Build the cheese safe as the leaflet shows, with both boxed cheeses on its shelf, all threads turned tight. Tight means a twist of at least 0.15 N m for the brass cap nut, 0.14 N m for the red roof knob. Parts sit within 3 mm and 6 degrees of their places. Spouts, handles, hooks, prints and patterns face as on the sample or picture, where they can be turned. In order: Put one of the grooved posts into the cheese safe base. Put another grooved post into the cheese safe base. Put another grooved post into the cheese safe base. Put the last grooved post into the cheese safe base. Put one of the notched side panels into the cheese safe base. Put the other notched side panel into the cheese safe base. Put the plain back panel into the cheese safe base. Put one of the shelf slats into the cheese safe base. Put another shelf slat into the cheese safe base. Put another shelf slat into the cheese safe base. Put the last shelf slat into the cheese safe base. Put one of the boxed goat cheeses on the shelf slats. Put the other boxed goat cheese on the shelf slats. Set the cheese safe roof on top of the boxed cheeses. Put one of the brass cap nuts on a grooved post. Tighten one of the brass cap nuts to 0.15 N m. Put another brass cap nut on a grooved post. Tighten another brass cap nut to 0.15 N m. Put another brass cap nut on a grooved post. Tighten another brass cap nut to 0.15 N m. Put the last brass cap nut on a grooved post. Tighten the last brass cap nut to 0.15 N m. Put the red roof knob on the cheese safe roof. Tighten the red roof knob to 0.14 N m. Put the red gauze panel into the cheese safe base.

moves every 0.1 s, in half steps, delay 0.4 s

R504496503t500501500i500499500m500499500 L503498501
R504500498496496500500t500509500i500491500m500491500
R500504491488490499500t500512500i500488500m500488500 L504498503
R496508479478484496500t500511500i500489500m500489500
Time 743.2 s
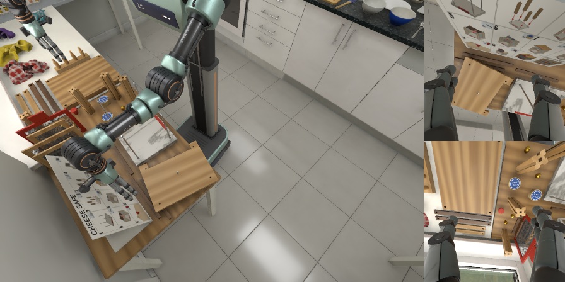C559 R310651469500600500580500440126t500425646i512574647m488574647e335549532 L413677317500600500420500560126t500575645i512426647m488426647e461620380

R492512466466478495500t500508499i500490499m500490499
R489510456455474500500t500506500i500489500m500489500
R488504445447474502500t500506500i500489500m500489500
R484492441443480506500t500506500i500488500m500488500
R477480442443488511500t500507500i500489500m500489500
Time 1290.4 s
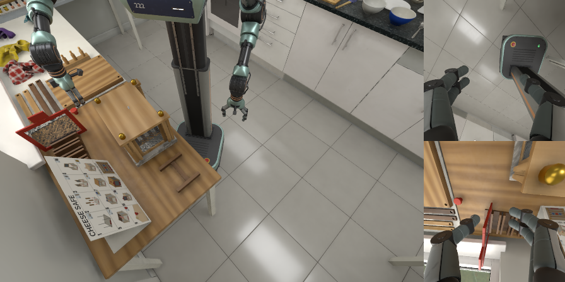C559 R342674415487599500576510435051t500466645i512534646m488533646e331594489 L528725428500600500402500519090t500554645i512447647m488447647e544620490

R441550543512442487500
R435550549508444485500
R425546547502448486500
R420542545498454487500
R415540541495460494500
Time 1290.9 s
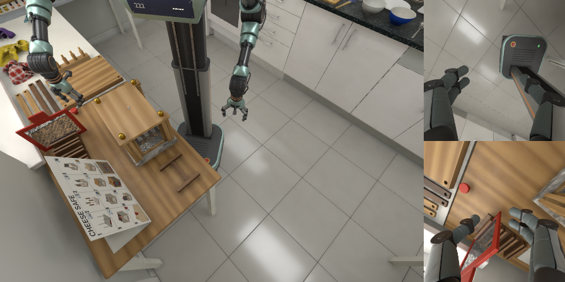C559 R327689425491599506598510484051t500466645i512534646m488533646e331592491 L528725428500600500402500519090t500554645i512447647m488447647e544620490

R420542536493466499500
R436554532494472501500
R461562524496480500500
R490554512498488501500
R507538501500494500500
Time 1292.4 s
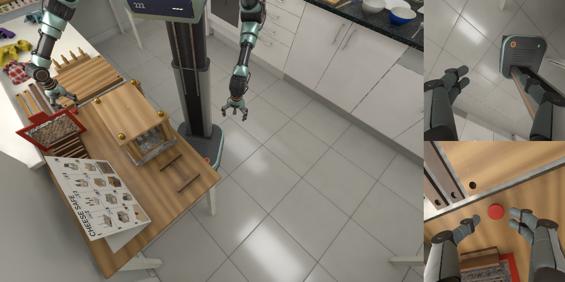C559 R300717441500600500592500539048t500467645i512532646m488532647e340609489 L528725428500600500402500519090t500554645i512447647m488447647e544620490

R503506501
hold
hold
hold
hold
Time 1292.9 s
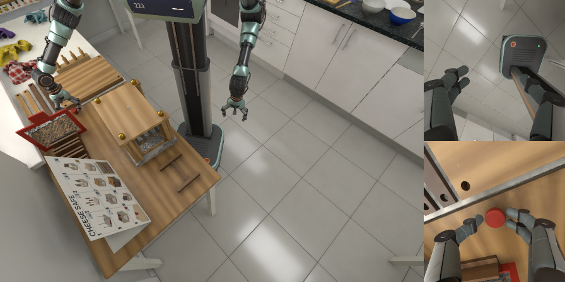C559 R300724441500600500592500539040t500471645i512529646m488528646e344616485 L528725428500600500402500519090t500554645i512447647m488447647e544620490

R500498500
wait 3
Rt500505500i500495500m500495500
R502500499
Rt500505500i500495500m500495500
Ri500499500m500499500
Rt500508497i500494498m500494498
Rt500514495i500490497m500489497
Rt500514495i500489497m500488497
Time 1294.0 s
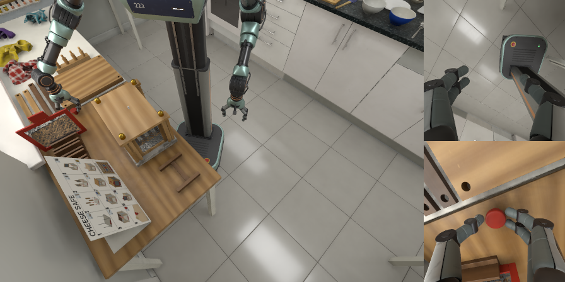C559 R300724441500600500592500539034t500474645i512526646m488525646e345616485 L528725428500600500402500519090t500554645i512447647m488447647e544620490

Rm500488497
R500496500i500491498m500489497
R500482500t500512496i500492498m500490497
R499464498t500511496
R490442494500496500500t500510497i500493498m500491497
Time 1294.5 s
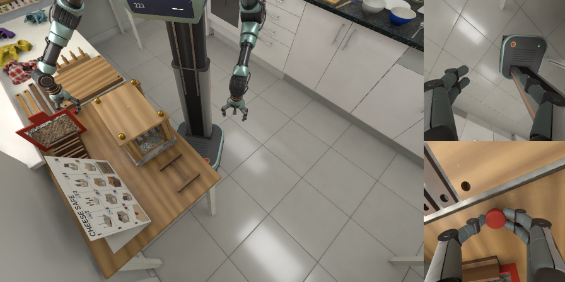C559 R300724441500600500592500539028t500478645i512522646m488523646e345617485 L528725428500600500402500519090t500554645i512447647m488447647e544620490

R479426486500492500500
R467418479500490500500
R459414472499490498500m500492498
R455414469499490498500t500510497
R453418470500490500500
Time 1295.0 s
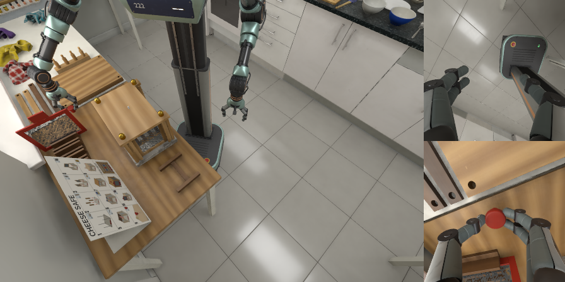C559 R298717441499600500591500540028t500478645i512522646m488523646e341611488 L528725428500600500402500519090t500554645i512447647m488447647e544620490

R452416468500490500500
R452418468500490500500
R454422472500490500500
R461432475500492500500
R470450481500494500500
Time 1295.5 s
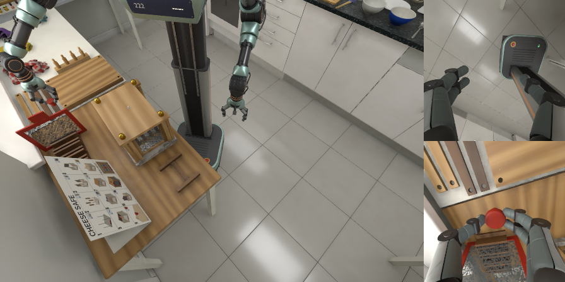C559 R287695434500600500587500549028t500478645i512522646m488523646e330594486 L528725428500600500402500519090t500554645i512447647m488447647e544620490

R482466487
R493482495
Rt500509498i500494499
hold
hold
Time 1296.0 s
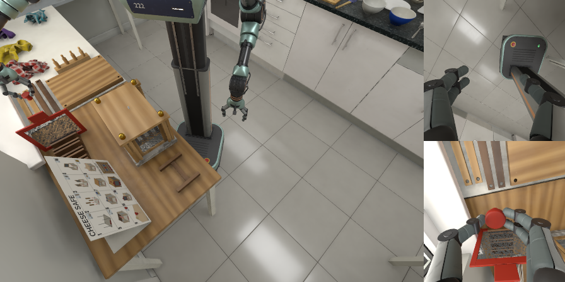C559 R275676426500600500583500556028t500478645i512522646m488523646e326587480 L528725428500600500402500519090t500554645i512447647m488447647e544620490

Rt500508497m500493498
Rt500507498i500495499
R504498500t500506498i500496499m500494499
Ri500497499m500495499
Rt500505499
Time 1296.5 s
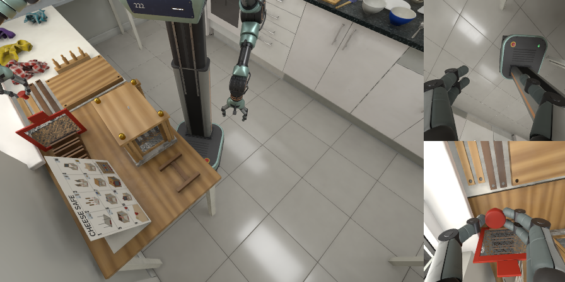C559 R274674426500600500583500556028t500477645i512522646m488523646e325587479 L528725428500600500402500519090t500554645i512447647m488447647e544620490

hold
hold
Ri500497499 B499504500
Rt500505498 B498514500
Rm500496499 B496529500
Rt500504499i500498500 B494542500
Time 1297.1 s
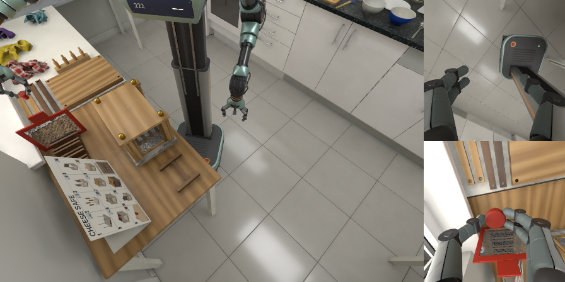C559 R274674426500600500583500556029t500477646i512523646m488523647e325586479 L528725428500600500402500519090t500554645i512447647m488447647e544620490

Rt500505499m500495499 B493552500
R517488503499498503500t500506498i500496499m500494498 B493557500
B492557500
R498500501500500500500t500507498 B493550500
B494541500
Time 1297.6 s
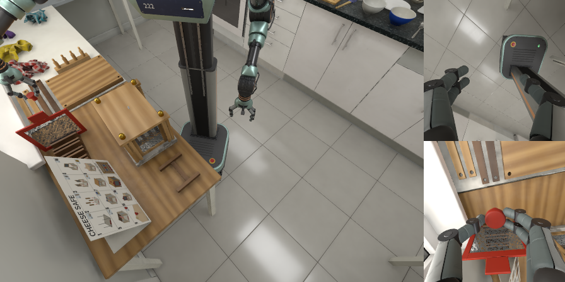C559 R287675424501600500583499556029t500477645i512523646m488523647e336586479 L541725427500600500402500519090t500554645i512447647m488447647e556620489

B496529500
B498513500
R492504502
hold
hold
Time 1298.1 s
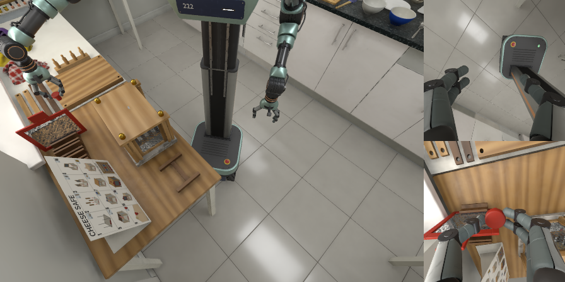C559 R317673423499600500582500557029t500477645i512523646m488523646e365587476 L570726425499600500402499519090t500554645i512447647m488447647e584620488

hold
hold
hold
hold
hold
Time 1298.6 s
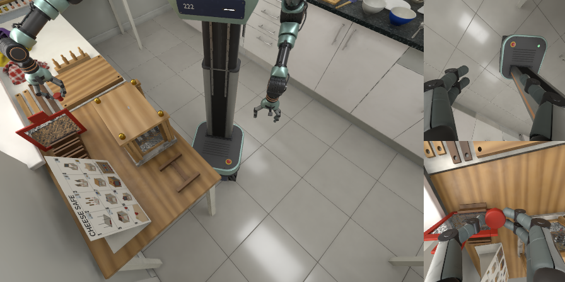C559 R316675423500600500582500557029t500477645i512523646m488523646e369586476 L570725425500600500402500519090t500554645i512447647m488447647e587620488

hold
R513496491500498500500
R533488481500494500500
R554480468500490500500
R570474458500486500500
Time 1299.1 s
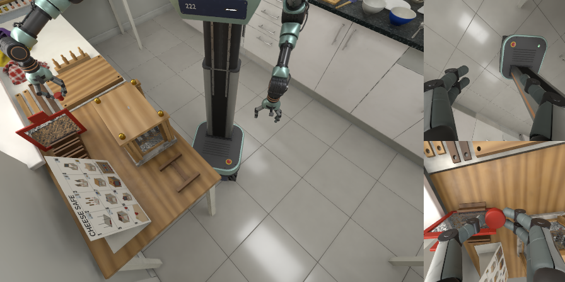C559 R318674423500600500582500557029t500477645i512523646m488523646e369586476 L571725425500600500402500519090t500554645i512447647m488447647e587620488

R581474452500484500500
R585474450500484500500
R587472450500484500500
R587472454500484500500
R592472460499482498500
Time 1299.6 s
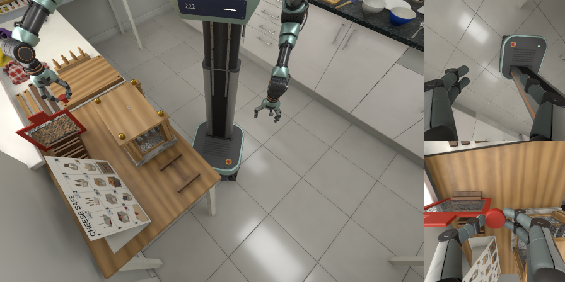C559 R330670415500600500577500564029t500477645i512523646m488523646e367579477 L571725425500600500402500519090t500554645i512447647m488447647e587620487

R596472467499482498500
R596472476500484500500
R600470481500484500500
R598472491500484500500
R600474499500484500500
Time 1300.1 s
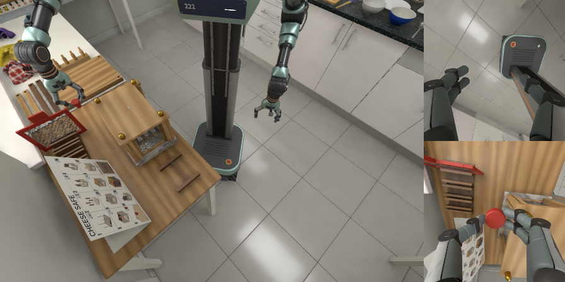C559 R353664402499600500566500575029t500477645i512523646m488523646e366577476 L571725425500600500402500519090t500554645i512447647m488447647e587620488

R600474508500482500500
R598478513499482498500
R599488515501484497500
R599500515502484499500
R585522513500484500500
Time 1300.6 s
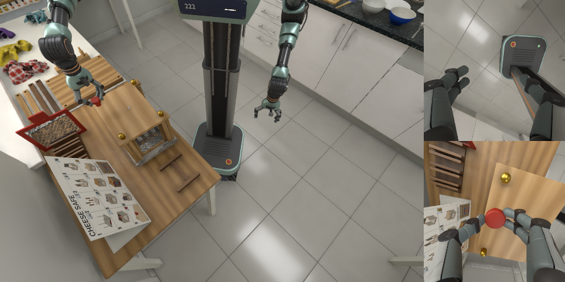C559 R381656399499600500553501585029t500477645i512523646m488523646e368585476 L571725425500600500402500519090t500554645i512447647m488447647e587620488

R565542510500486500500
R541544506500490500500
R518536504500494500500
R504520503
R500506500500498500500
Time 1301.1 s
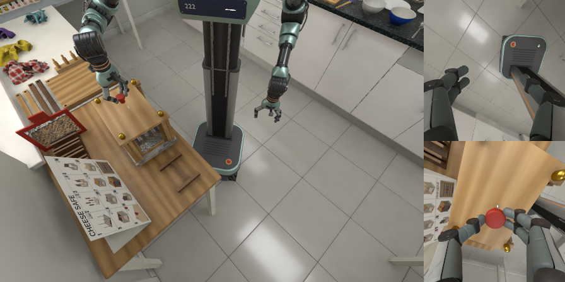C559 R405658402499600499540501592029t500477645i512523646m488523646e383612477 L571725425500600500402500519090t500554645i512447647m488447647e587620488

hold
R500498500
hold
hold
R494500501
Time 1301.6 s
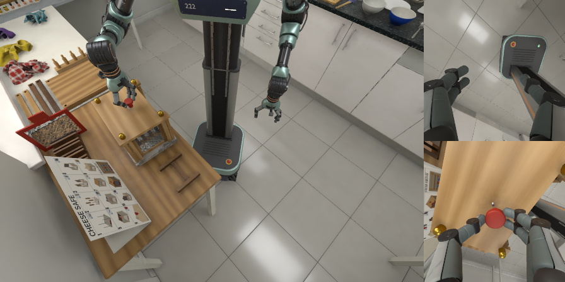C559 R409664403499600500535501594029t500477645i512523646m488523646e396625479 L571725425500600500402500519090t500554645i512447647m488447647e587620488

R486502503502502499500
R484502504
R486502503
hold
R500500500i500495499
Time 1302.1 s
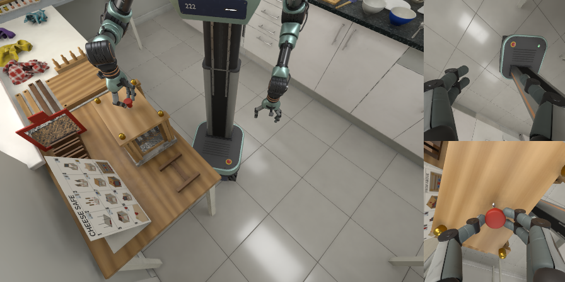C559 R408664403499600500535501593029t500477645i512523646m488523646e395624479 L571725425500600500402500519090t500554645i512447647m488447647e587620488

hold
R500498500
hold
hold
hold
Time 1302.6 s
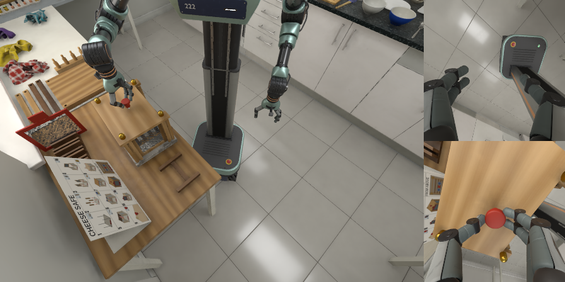C559 R405665403500600500536500593029t500477645i512523646m488523646e391620480 L571725425500600500402500519090t500554645i512447647m488447647e587620488

hold
hold
hold
R501500502
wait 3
R502500499
R502504499
R502506499
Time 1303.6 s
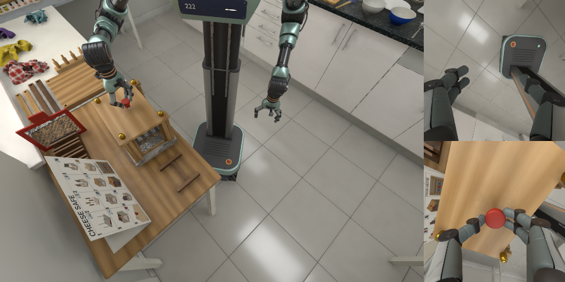C559 R405665403500600500536500593029t500477645i512522646m488523646e391620480 L571725425500600500402500519090t500554645i512447647m488447647e587620488

R503508501
R501508502
R500508500
R500506500
hold
R500498500
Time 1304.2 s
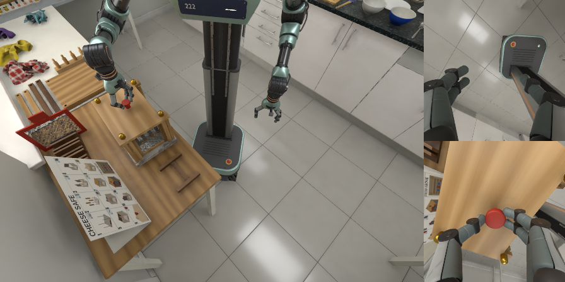C559 R405667403500600500536500593029t500477645i512522646m488523646e392621480 L571725425500600500402500519090t500554645i512447647m488447647e587620488

hold
hold
hold
hold
hold
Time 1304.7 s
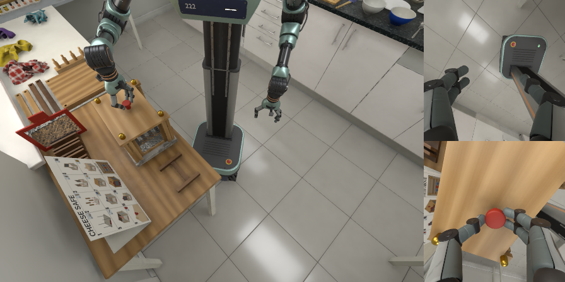C559 R405668403500600500536500593029t500477645i512522646m488523646e393622480 L571725425500600500402500519090t500554645i512447647m488447647e587620488

R500500500498544501500
R501500502498588501500
R501500502500602500500
R500500500502602499500
R500500500500606500500
R501500502500602500500
R501500502500602500500
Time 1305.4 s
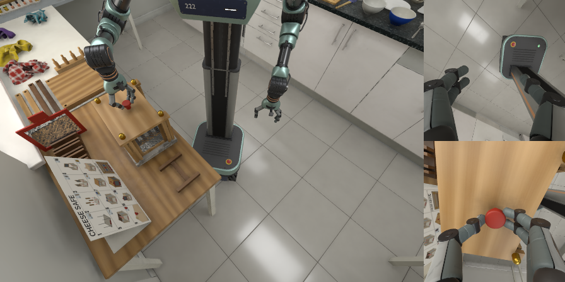C559 R405668403499600500564501577029t500477645i512522646m488523646e393621481 L571725425500600500402500519090t500554645i512447647m488447647e587620488

R502500499500602500500
R503500501500604500500
R503500501500606500500
R502500499500606500500
R502500499500604500500
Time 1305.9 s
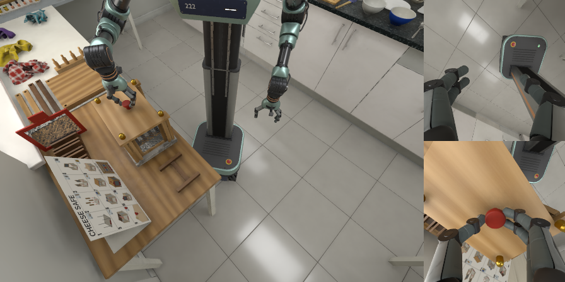C559 R405668404500600501600500491029t500477645i512522646m488523646e392621480 L571725425500600500402500519090t500554645i512447647m488447647e587620488

R502500499500602500500
R502500499500602500500
R502500499500604500500
R502500499500606500500
R502500499500606500500
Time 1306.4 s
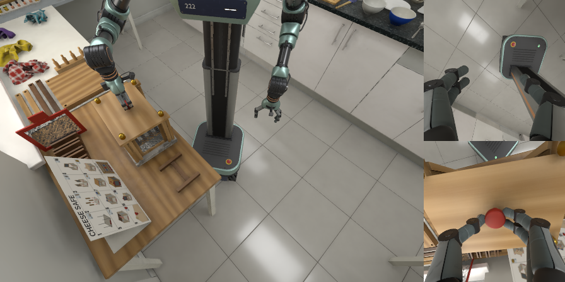C559 R405668404501600501547500412029t500477645i512522646m488523646e392621481 L571725425500600500402500519090t500554645i512447647m488447647e587620488

R502500499500602500500
R502500499500604500500
R501500497500604500500
R501500497500604500500
R501500497500604500500
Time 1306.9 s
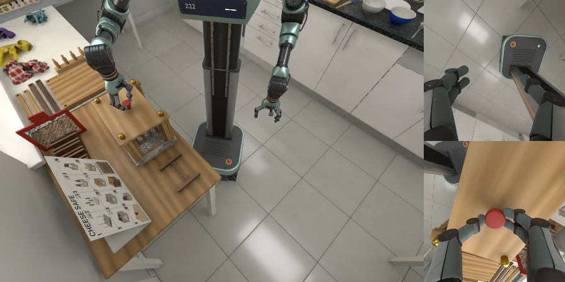C559 R405668404501600500453500412029t500477645i512522646m488523646e392621481 L571725425500600500402500519090t500554645i512447647m488447647e587620488

R499500498500604500500
R499500498500602500500
R500500500500604500500
R499500498500604500500
R499500498500604500500
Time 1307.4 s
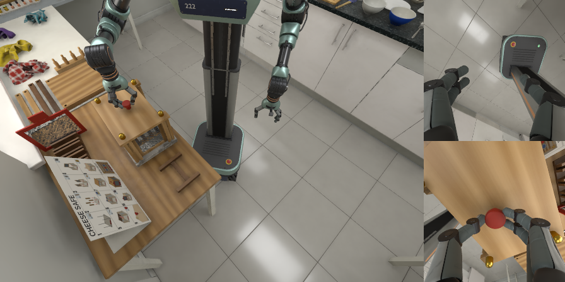C559 R406668403501600499401500490029t500477645i512522646m488523646e393621481 L571725426500600500402500519090t500554645i512447647m488447647e587620488

R500500500500596500500
R500500500500562500500
hold
Rt500506498m500495499
hold
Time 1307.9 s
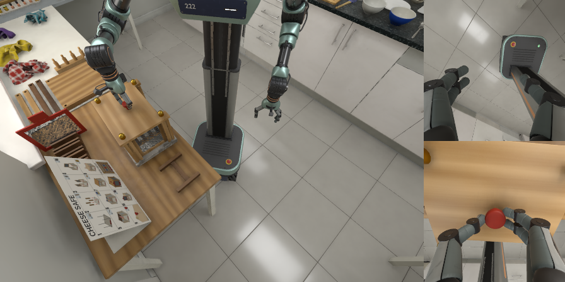C559 R405668403500600499435501576029t500477645i512522646m488523646e393621481 L571725425500600500402500519090t500554645i512447647m488447647e587620488

Rt500505499i500497499m500496500
R502500499500492500500t500502500i500499500m500499500
R502500499500478500500t500499500i500501500m500501500
R500500500500444500500t500498500i500502500m500502500
R501500502500410500500t500496500i500503500m500503500
R503498501500396500500t500496500i500504500m500504500
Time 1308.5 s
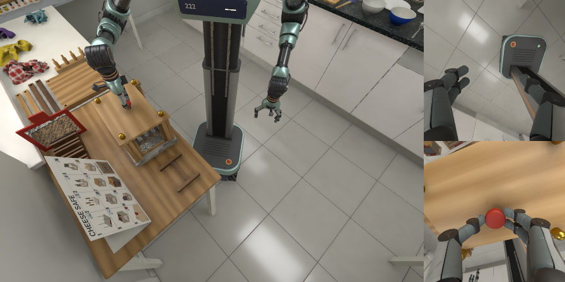C559 R405668403500600499458501591029t500477645i512522646m488523646e393622481 L571725425500600500402500519090t500554645i512447647m488447647e587620488

R503498501500392500500t500494500i500505500m500505500
R501498502500392500500t500496500i500504500
R501498502500390500500
R501500502500390500500
R501500502500390500500
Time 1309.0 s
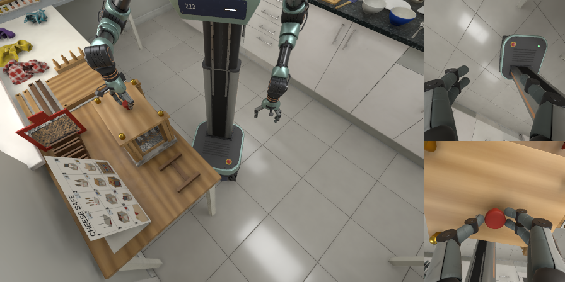C559 R405668403500600499414500550036t500473646i512526647m488526647e393621481 L571725425500600500402500519090t500554645i512447647m488447647e587620488

R499498503500388500500
R498498501500390500500
R500498500500390500500
R501498502500392500500
R500498500500390500500
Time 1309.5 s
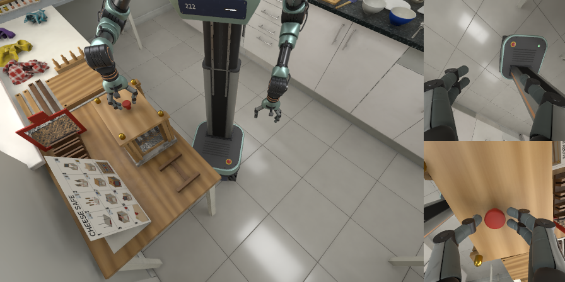C559 R406668403501600500413501451044t500469646i512530647m488530647e393621481 L571725425500600500402500519090t500554645i512447647m488447647e587620488

R500500500500390500500
R500500500500390500500
R500498500500392500500
R500498500500388500500
R500500500500390500500
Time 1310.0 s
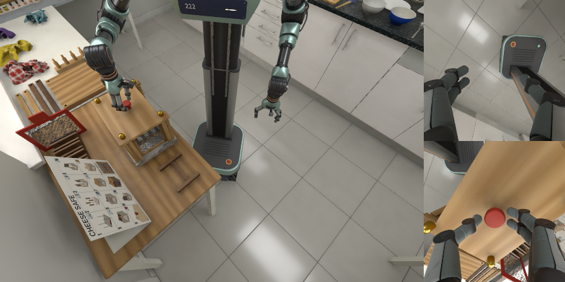C559 R405668404501600501497501400044t500469646i512530647m488530647e392621481 L571725425500600500402500519090t500554645i512447647m488447647e587620488

R500500500500388500500
R502498499500392500500
R502498499500390500500
R502498499500388500500
R502498499500388500500
